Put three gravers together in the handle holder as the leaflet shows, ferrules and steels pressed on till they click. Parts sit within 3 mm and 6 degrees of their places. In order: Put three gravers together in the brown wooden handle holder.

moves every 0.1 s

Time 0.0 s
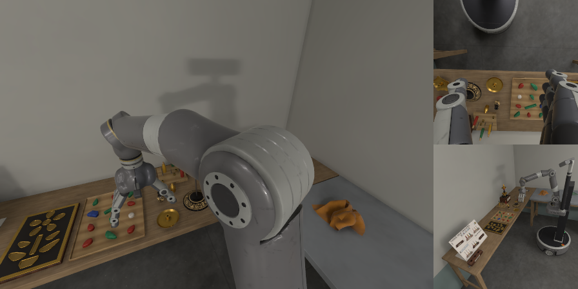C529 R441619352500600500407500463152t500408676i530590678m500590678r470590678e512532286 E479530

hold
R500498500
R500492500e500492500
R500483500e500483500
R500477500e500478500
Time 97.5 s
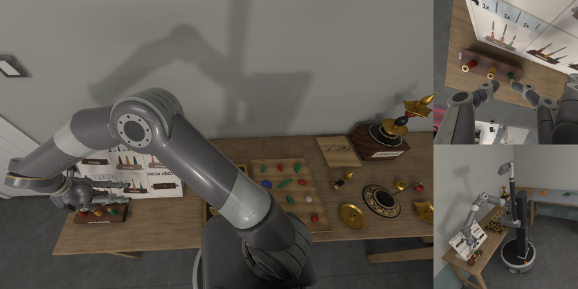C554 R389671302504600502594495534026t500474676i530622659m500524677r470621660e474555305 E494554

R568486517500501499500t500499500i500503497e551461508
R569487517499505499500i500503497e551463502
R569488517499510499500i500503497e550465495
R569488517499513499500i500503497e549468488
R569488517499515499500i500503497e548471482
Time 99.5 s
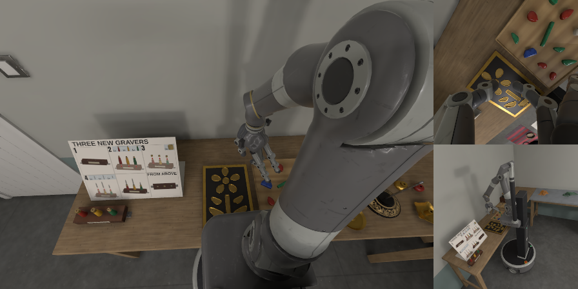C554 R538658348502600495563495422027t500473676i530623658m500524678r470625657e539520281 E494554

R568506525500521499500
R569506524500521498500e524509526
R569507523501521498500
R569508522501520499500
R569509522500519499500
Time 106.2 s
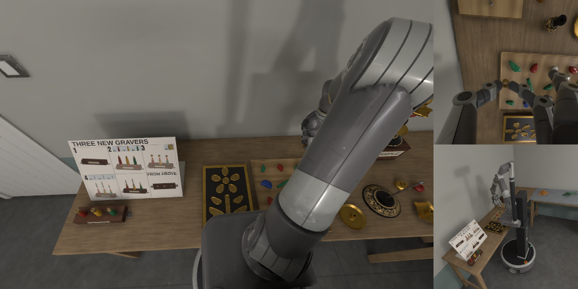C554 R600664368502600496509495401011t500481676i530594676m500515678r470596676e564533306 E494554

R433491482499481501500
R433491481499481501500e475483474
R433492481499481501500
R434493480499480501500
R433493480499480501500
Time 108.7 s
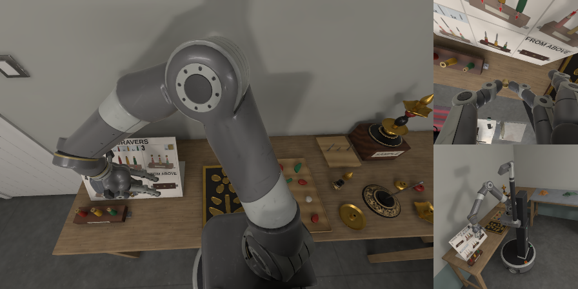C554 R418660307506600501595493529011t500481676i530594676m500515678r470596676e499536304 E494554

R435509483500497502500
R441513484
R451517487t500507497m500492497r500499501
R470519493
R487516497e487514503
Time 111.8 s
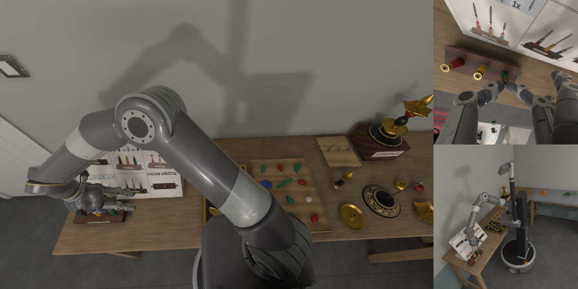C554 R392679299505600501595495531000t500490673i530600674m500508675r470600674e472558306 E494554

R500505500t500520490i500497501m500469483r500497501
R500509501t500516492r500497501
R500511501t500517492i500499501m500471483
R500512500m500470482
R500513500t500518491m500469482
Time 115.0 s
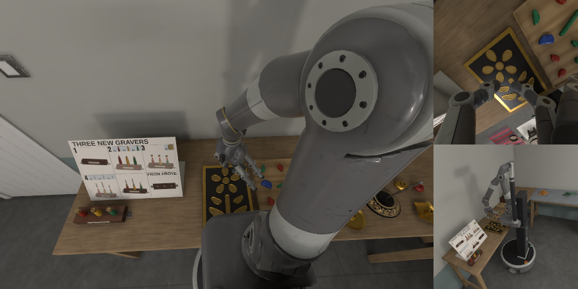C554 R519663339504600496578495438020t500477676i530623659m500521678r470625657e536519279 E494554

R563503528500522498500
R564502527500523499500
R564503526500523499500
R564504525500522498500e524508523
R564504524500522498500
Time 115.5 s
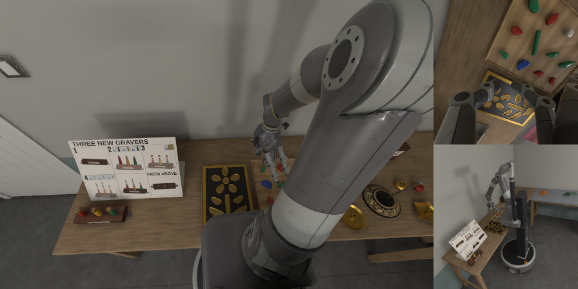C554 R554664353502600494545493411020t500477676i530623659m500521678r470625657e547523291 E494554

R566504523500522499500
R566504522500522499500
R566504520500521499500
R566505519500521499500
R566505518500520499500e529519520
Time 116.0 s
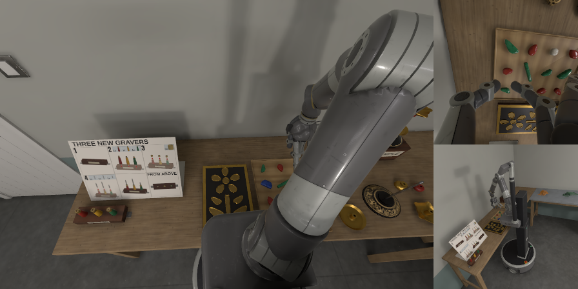C554 R590667364499600492505492400020t500477676i530623659m500521678r470625657e561530304 E494554

R566505517500519499500e531520519
R566505516501519499500e530522519
R566506515501519499500e530525519
R566506515500518499500e531529518
R567506515500517499500e532532518
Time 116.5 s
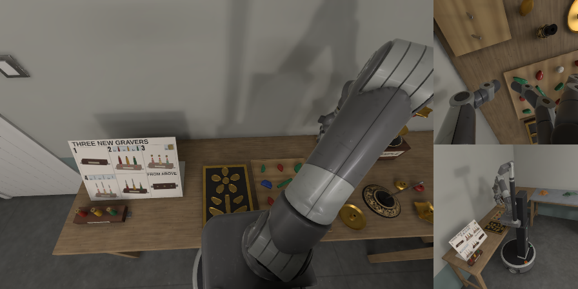C554 R623669372497600492472491404020t500477676i530623659m500521678r470625657e579544315 E494554

R567506516501516499500e533536517
R565505515501514499500e533540515
R559505514501508499500e531542513
R553506513501503499500e528543511
R547507511e526544509
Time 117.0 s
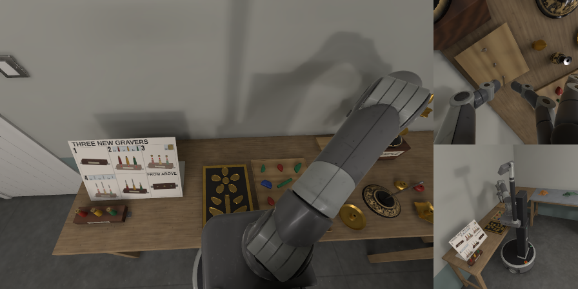C554 R660673381495600493450491414020t500477676i530623659m500521678r470625657e596568323 E494554

R539509509e522543508
R534511509e520545506
R528513508e517545504
R519515505e512535502
R510515503
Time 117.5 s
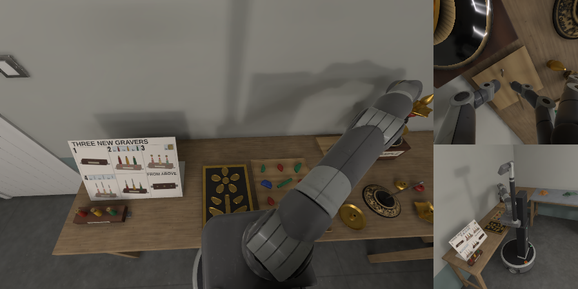C554 R677679385495600493450491414020t500477676i530623659m500521678r470625657e607593326 E494554

R504508502
R501503501500500499500
hold
hold
hold
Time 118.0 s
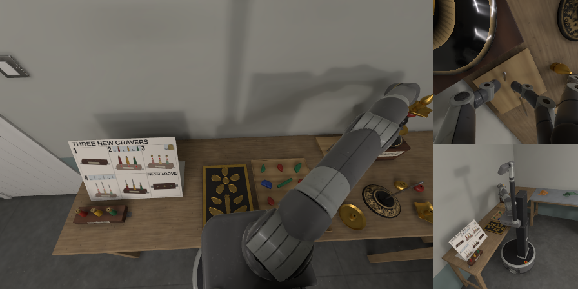C554 R679681385496600493450492414020t500477676i530623659m500521678r470625657e608596327 E494554

R500500500
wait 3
R500507500
R500515500
R500522500
R500523500
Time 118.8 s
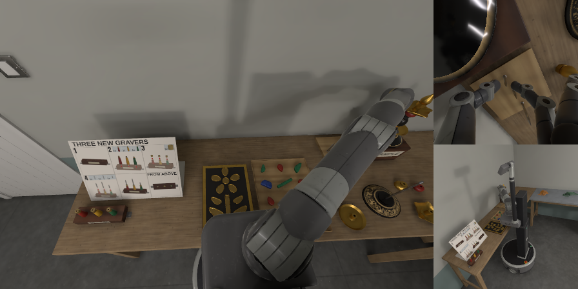C554 R679689385496600493450492414020t500477676i530623659m500521678r470625657e608599327 E494554

R500519499
R500514500
R500507500
hold
hold
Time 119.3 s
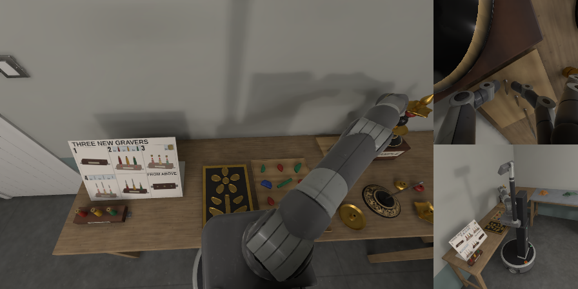C554 R679694385496600493450492414020t500477676i530623659m500521678r470625657e608602327 E494554

Rt500504500i500502498m500496500
Rt500505500m500495500
Rm500495500
Rt500505500m500495500
Rt500505500m500495500
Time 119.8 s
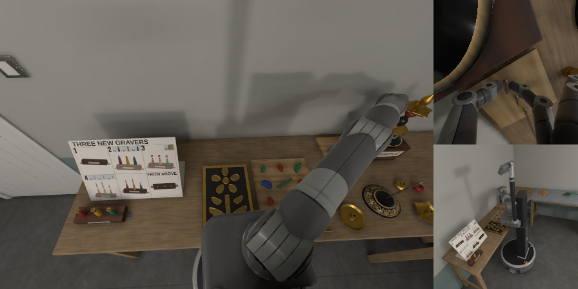C554 R679694385496600493450492414009t500482676i530622659m500515678r470625657e608602327 E494554

Rt500505500m500495500
Rt500505500m500495500
Rt500501500m500499500
Rt500504498i500501499m500492496r500498502
Rt500509495i500498502m500484492r500493506
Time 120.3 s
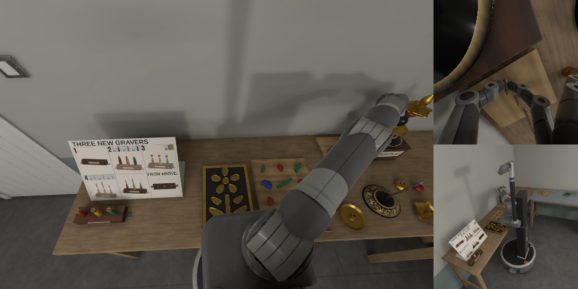C554 R679694385496600493450492414003t500485676i530622660m500512678r470624657e608602327 E494554

R500499500t500513494i500494505m500479490
R500491500i500491507m500481491r500492506
R499481500i500491507r500492506
R496468499i500494505r500492506
R491460498i500497502r500492505
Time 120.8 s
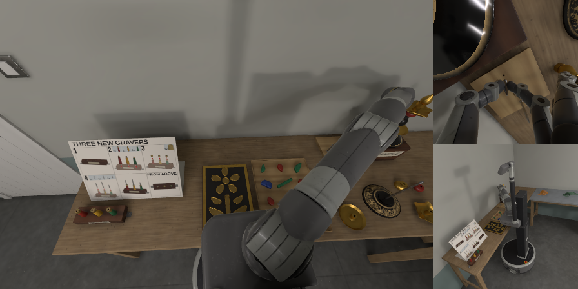C554 R678684385496600493450492414001t500486675i530609669m500511677r470612667e607596327 E494554

R482464496i500498501r500492505
R472473493i500497502r500492505
R468478492i500497502r500492505e481451491
R465480492i500496502r500492505
R457487490500498501500i500498501
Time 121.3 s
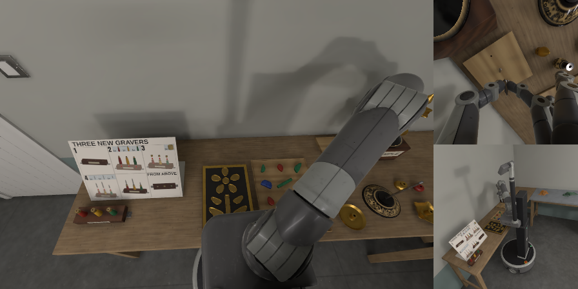C554 R661670381497600494450493414001t500486675i530605672m500511677r470600674e597569323 E494554

R449493489500496501500
R443495487499493500500i500497502r500499500
R435495485499489500500e467460484
R427495484499486501500e466461480
R423495482499483501500i500499500r500498501e464464480
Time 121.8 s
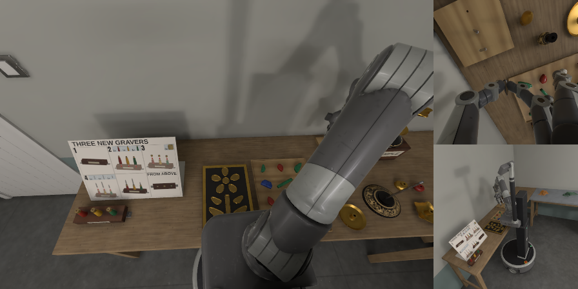C554 R626667373498600494468493405001t500486675i530602674m500511677r470598675e579545315 E494554

R422495482499481501500e463468480
R422496482499480501500e464472479
R422495481499480501500i500498501r500498500e466476478
R422495481499480501500e467479478
R422496480499479501500i500496502r500499500e468482478
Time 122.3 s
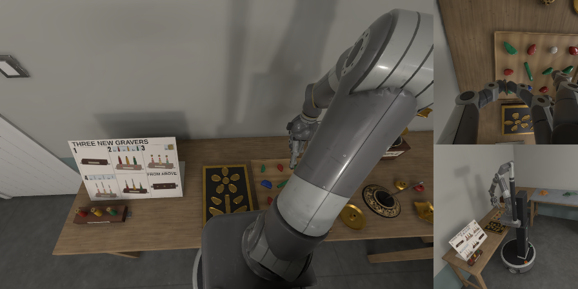C554 R583665363501600493506493400001t500486675i530600675m500511677r470595676e559529302 E494554

R423497479499478501500e470485477
R423497477499477501500e472487477
R424496476499477501500e474489478
R424496476499477500500e476491479
R424497475499477501500e478494480
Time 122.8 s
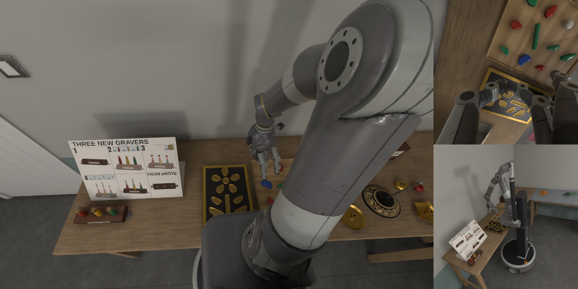C554 R541663349505600494548492413001t500486675i530598675m500511677r470595676e543522288 E494554

R425498473499476501500e481496483
R425498472499476501500
R425498472499477501500
R424499472499477502500
R424499473499476502500
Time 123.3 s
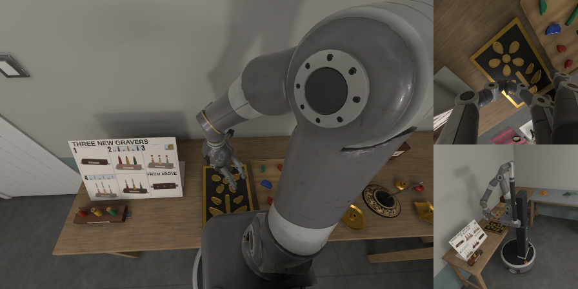C554 R500662333508600496581491443001t500486675i530598675m500511677r470595676e533520281 E494554

R423499475499476501500
R422499476499477501500
R421499477499478502500
R421499478499478502500e474514533
R421499480499478501500
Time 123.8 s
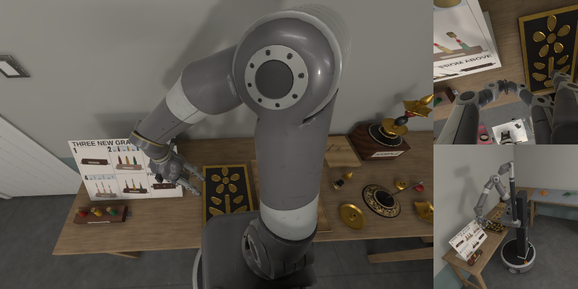C554 R458662320509600499598491483001t500486675i530598675m500511677r470595676e521525294 E494554

R421499481499479501500
R421500481500480502500
R421500482500481502500e453528522
R421500484500482501500e450533518
R421500484500483501500e448535510
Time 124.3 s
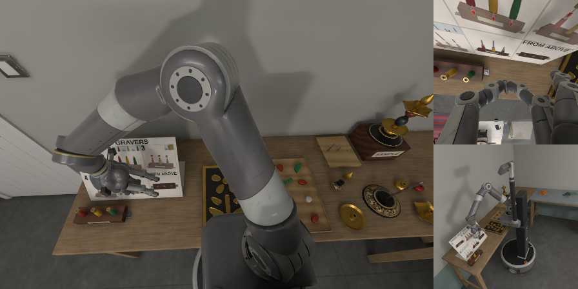C554 R415661310509600501598491520001t500487675i530598675m500511677r470595676e496539307 E494554

R421500483500483501500e446538502
R424500484500486502500e447539495
R431501486500493502500e452539490
R437501488e455539485
R444503489e459540482
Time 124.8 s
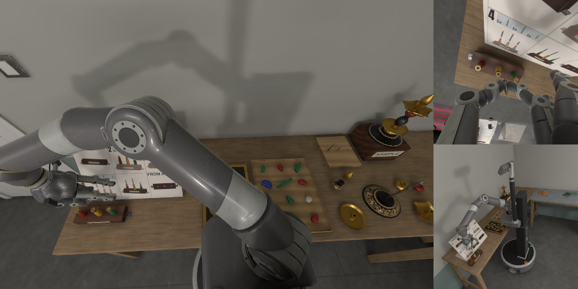C554 R377662301509600502593491536001t500486675i530598675m500511677r470595676e468561303 E494554

R450508491e463541480
R459512493e469540481
R474514496
R488514499
R496508502
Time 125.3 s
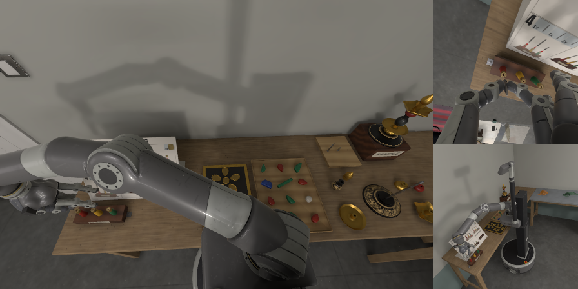C554 R361668298508600502593492535001t500487675i530598675m500511677r470595676e453580294 E494554

R498503502
hold
hold
hold
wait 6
R501505500
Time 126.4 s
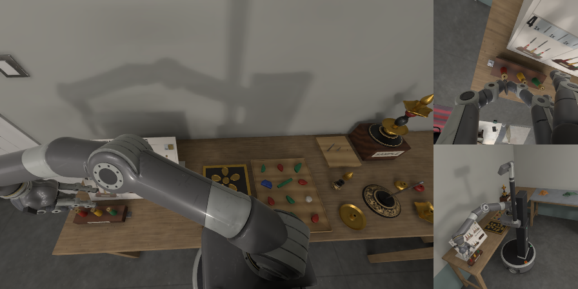C554 R361669298507600502593492535001t500487675i530598675m500511677r470595676e453580295 E494554

R502510500
R501510501
R500506501
R500504500
R501503500
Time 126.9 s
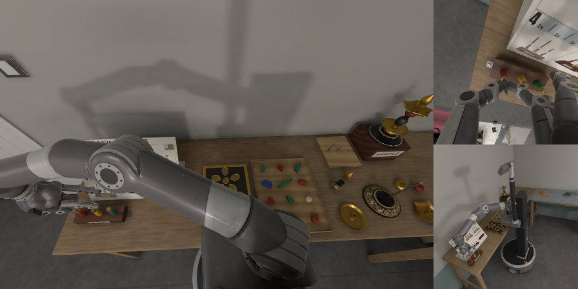C554 R361673298507600502593492535001t500487675i530598675m500511677r470595676e452582295 E494554

R501502500
R500501500
hold
hold
R500502500t500515494i500499500m500478490
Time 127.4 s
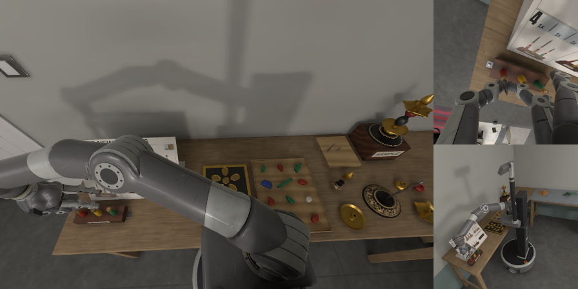C554 R361673298507600502593492535001t500487675i530598675m500511677r470595676e452582295 E494554

R500504500t500518491m500473486
R500506500t500519491i500498500m500472485
R500507500i500498501m500471485
R500508500
R501509500
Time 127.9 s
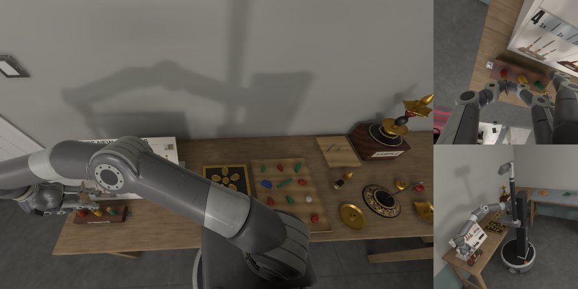C554 R361675298507600502593493535000t500488675i530595676m500511677r470595676e452583295 E494554

R501510500
R501510500
R500509499
hold
hold
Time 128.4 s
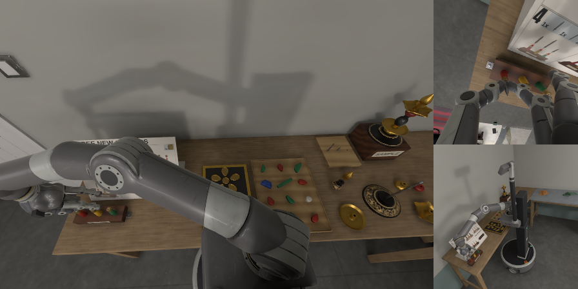C554 R360676298507600503593493535000t500488674i530595677m500511677r470595676e451583295 E494554

R501507500
R499500500500500500500
hold
R500502500
hold
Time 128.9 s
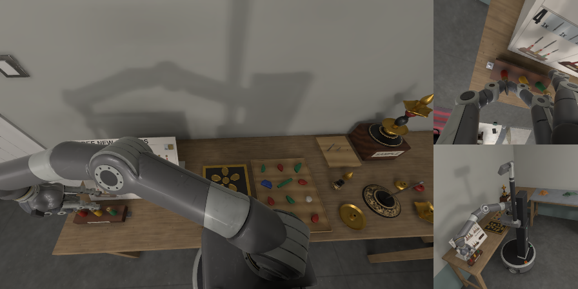C554 R361676298507600503593493535000t500488675i530595677m500511677r470595676e452583295 E494554

hold
hold
R500500500
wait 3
Rt500515493m500474487
Rt500507497m500489495
Rt500499500m500501500
Rt500498500m500502500
Rt500497500m500502500
Rt500496500m500503500
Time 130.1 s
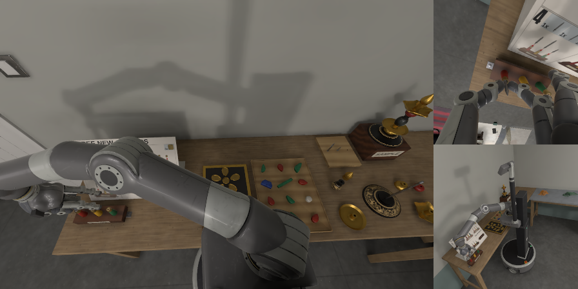C554 R361676298507600503593493535006t500485675i530595677m500514678r470595676e452583295 E494554

Rt500492500i500512493m500507500r500512494
Rt500493501i500517491m500507500r500520489
Ri500521487r500522486
Ri500516489r500516489
Rt500498500i500513490r500512491
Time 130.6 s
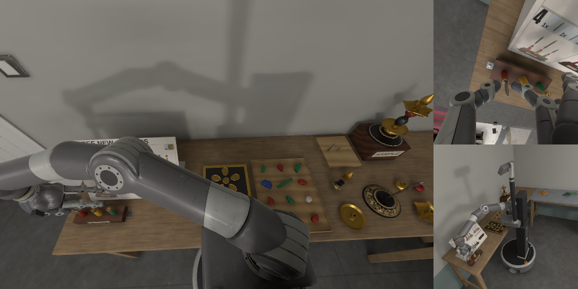C554 R361676298507600503593493535019t500478676i530616664m500521678r470618662e452583295 E494554

R501493500i500509493r500508494
R502483500t500499500i500506495
R504465500
R505447501r500501499
R513433502500500499500i500501499
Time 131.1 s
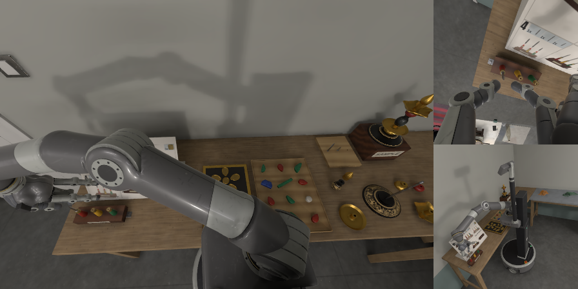C554 R363658299507600503593493535021t500477676i530624657m500521678r470624658e455575294 E494554

R523428503e524459501
R536442506500502499500
R547463509500506499500
R552478510500508499500
R556489510500510499500
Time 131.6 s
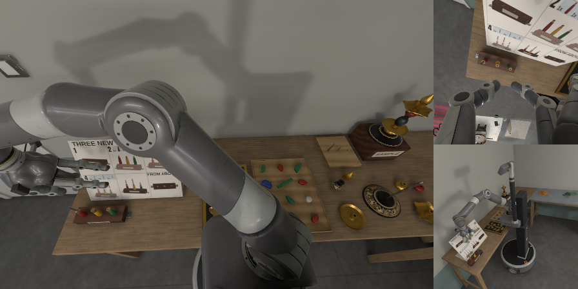C554 R382635302507600503596493528021t500477676i530624657m500521678r470623658e475550297 E494554

R561499511499513499500
R567503511499515499500e552465500
R575504513499517499500e556465493
R580504514500519499500e558466482
R582504515500520499500
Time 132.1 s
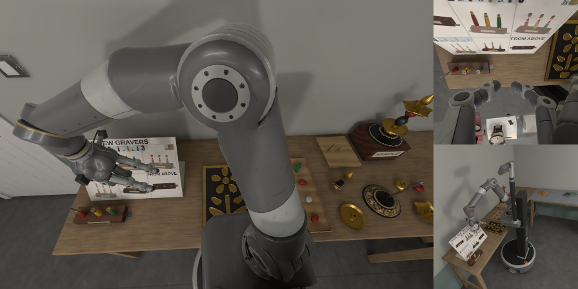C554 R424636309506600500600494495021t500477676i530624657m500521678r470623658e505529294 E494554

R582505515499521498500
R582505516499522498500
R582505519499523499500
R581505520499523499500
R580505522500523498500
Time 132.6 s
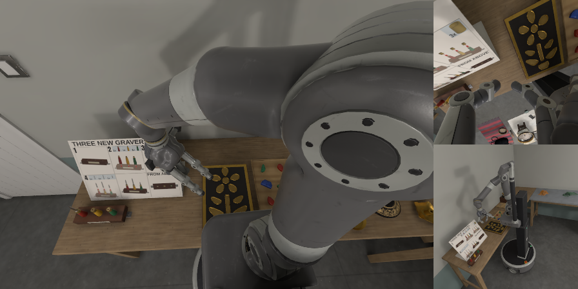C554 R464639318506600497591493459021t500477676i530624657m500521678r470623658e529519271 E494554

R579505525500523498500
R578505526499524499500
R578505529500525499500
R578506531500524498500
R577506532500524498500
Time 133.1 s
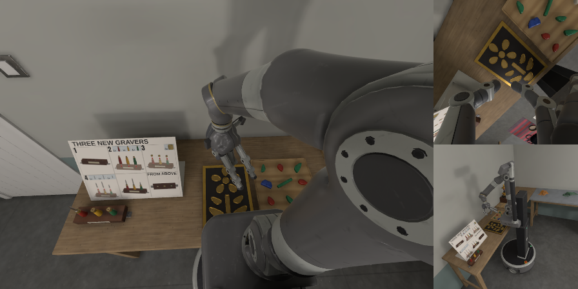C554 R511642335503600493560493420021t500477676i530624657m500521678r470623658e535518261 E494554

R577507534500525498500
R577508534500524498500
R577509533500524498500
R577510531501524499500
R578511529501523499500
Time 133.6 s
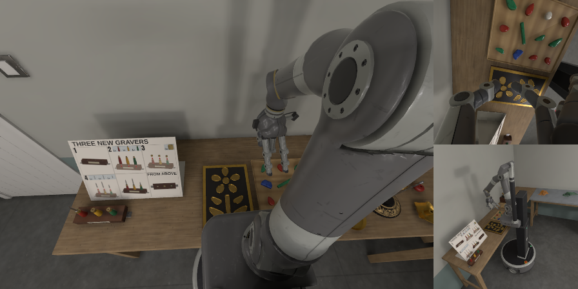C554 R552646353500600492518492402021t500477676i530624657m500521678r470623658e539519277 E494554

R579512528500523498500
R579514527500522498500
R579515525501522498500
R580516523501522498500
R580517522501521499500e536524539
